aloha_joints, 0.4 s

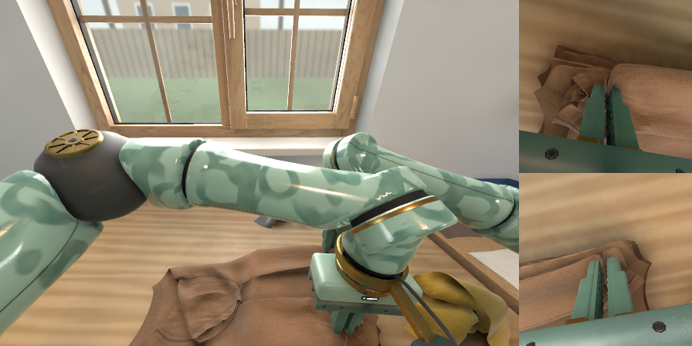R joints 112 37 -75 104 141 -132 -64, 558 -160 845, 0 0 -100, -1 -100 0, 6. L joints 133 -9 -93 93 -101 100 -114, 416 -125 844, 0 0 -100, 7 100 0, 5. Torso joints 103. Base. Head 0 26. Camera 279 0 1161, 90 0 -44, 0 -100 0
[2.313, -0.166, -1.627, 1.621, -1.762, 1.739, -1.988, 0.04, 1.947, 0.639, -1.306, 1.812, 2.455, -2.298, -1.113, 0.06, 0.103, 0.000, 0.000, 0.000, -0.002, 0.450]

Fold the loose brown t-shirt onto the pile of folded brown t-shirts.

[2.308, -0.167, -1.631, 1.620, -1.764, 1.735, -1.988, 0.00, 1.945, 0.639, -1.306, 1.812, 2.453, -2.297, -1.113, 0.06, 0.103, 0.000, 0.000, 0.000, -0.003, 0.450]
